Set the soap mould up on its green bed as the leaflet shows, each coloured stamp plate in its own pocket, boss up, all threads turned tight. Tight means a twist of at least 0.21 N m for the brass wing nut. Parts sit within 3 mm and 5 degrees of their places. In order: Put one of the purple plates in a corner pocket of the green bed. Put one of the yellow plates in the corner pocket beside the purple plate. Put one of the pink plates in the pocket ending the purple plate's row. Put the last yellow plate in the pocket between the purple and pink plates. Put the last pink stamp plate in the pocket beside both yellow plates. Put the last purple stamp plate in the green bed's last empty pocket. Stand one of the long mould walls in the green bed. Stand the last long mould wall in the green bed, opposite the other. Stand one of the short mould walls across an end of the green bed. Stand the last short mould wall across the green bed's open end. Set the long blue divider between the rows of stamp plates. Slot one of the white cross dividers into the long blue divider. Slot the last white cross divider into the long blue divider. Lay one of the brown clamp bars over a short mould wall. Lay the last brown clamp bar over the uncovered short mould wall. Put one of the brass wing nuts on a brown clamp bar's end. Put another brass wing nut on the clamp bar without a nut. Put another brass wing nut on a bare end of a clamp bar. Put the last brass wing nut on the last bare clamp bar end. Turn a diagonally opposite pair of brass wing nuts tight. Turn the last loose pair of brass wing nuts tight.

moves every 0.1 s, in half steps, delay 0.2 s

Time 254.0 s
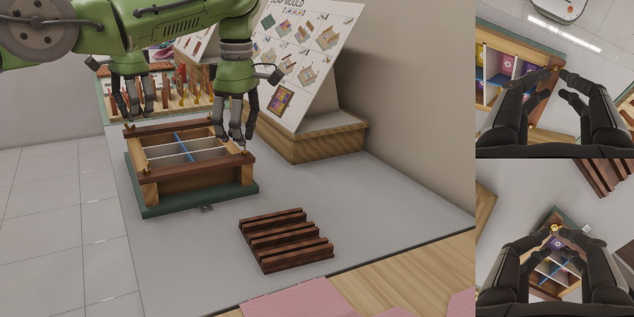C527 R498571414500600500466500406013t519485647i518514647m482514646r482486646e433513372 L440571449500600500425500566012t518514647i518486646m482486647r482514647e369536438

R501506481499378498500 L479506500500378500500
R506518483499378498500 L480518497500378500500
R506520487500406500500 L485520497500406500500
R503510494500454500500 L492510498500454500500
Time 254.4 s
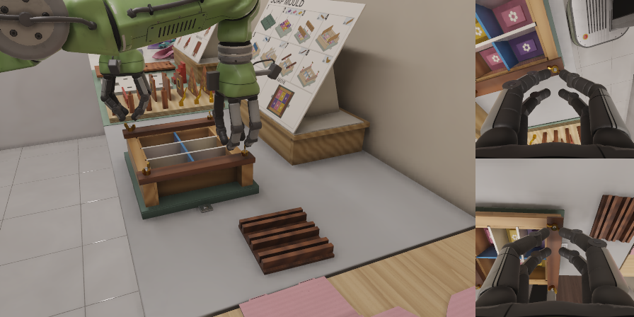C527 R498572411500600500542500409013t519485647i518514647m482514646r482486646e432511370 L437572450500600500400500494012t518514647i518486646m482486647r482514647e366537437

R501502497500488500500 L497502499500488500500
hold
hold
R492506507500550500500 L504506500500550500500
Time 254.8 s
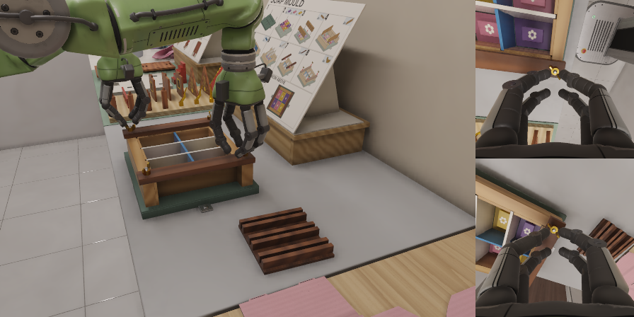C527 R499575409500600500576500435013t519485647i518514647m482514646r482486646e432511370 L435575450500600500412500453012t518514647i518486646m482486647r482514647e364540437

R489514513500600500500 L514514501500600500500
R490510515500620500500 L519512501500620500500
R495502516500620500500 L517504497500622500500
R498500517500622500500t500501500 L514500492500622500500t500500499
